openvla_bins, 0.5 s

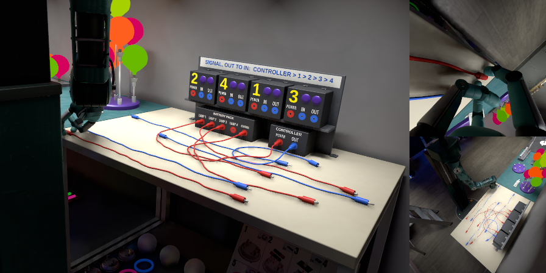R -428 -13 1137, -58 67 46, -70 -70 14, 32, tips 0 30 107, 19 11 152, -19 11 152. Base. Camera 367, 8 -95 -29

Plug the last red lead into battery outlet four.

128 129 128 128 128 128 22 128 128 128 107 116 115 149 115 115 128 128 128
